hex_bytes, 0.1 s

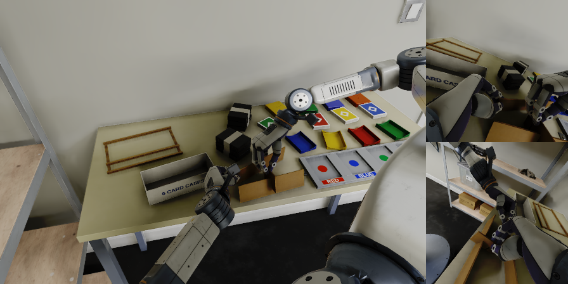R 144 611 616, 3 95 -31, -96 -6 -28, 0, tips 15 40 123, 24 53 125, 6 52 125, -10 40 61, -21 40 55. L 45 621 601, 63 53 58, 66 4 -75, 0, tips 15 -39 124, 24 -52 126, 7 -53 125, -10 -43 56, -22 -42 51. Base. Camera 671, -2 63 78, 100 3 0

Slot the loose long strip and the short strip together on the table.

800800800800800800FFF80080080080080080080080080080180C7E2800800800800800800800800800FF1800800800800800800800800800800800800800800800800800800
